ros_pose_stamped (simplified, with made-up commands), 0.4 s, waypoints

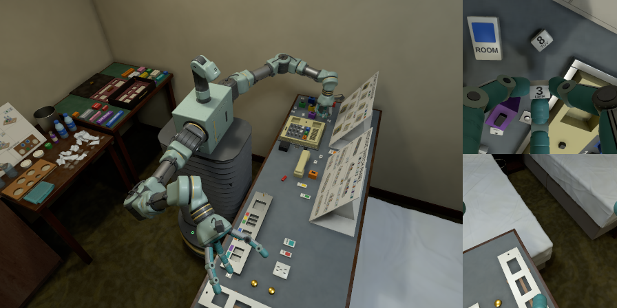R 485 -682 437, 76 -43 -49, -64 -63 -44, 142, tips 0 -82 147, 71 41 147, -71 41 147. L 508 509 54, 0 0 -100, 82 -58 0, 14, tips 0 17 147, 15 -10 146, -8 -5 143. Base. Camera 640 -960 1182, -32 62 -71, 91 41 -6
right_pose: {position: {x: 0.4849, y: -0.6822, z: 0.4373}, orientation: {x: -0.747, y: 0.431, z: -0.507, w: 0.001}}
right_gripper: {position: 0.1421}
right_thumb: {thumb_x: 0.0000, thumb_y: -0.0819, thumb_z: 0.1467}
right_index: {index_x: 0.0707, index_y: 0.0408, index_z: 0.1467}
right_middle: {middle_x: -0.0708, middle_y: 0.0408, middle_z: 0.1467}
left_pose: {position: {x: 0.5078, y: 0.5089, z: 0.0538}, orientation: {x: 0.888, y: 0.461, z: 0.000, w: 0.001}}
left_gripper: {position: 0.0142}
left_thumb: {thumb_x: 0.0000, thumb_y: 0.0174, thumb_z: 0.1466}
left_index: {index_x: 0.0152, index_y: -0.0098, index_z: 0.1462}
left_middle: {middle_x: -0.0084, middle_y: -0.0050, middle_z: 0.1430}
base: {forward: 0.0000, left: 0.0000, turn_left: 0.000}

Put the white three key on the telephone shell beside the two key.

right_pose: {position: {x: 0.4845, y: -0.6825, z: 0.4372}, orientation: {x: -0.747, y: 0.431, z: -0.507, w: 0.001}}
right_thumb: {thumb_x: 0.0000, thumb_y: -0.0818, thumb_z: 0.1467}
right_middle: {middle_x: -0.0707, middle_y: 0.0408, middle_z: 0.1468}
left_pose: {position: {x: 0.4446, y: 0.3617, z: 0.0870}, orientation: {x: 0.947, y: 0.321, z: -0.001, w: -0.002}}
left_gripper: {position: 0.0004}
left_thumb: {thumb_x: 0.0000, thumb_y: 0.0095, thumb_z: 0.1434}
left_index: {index_x: 0.0084, index_y: -0.0005, index_z: 0.1419}
left_middle: {middle_x: -0.0066, middle_y: -0.0037, middle_z: 0.1420}
base: {forward: 0.0000, left: -0.0001, turn_left: 0.000}
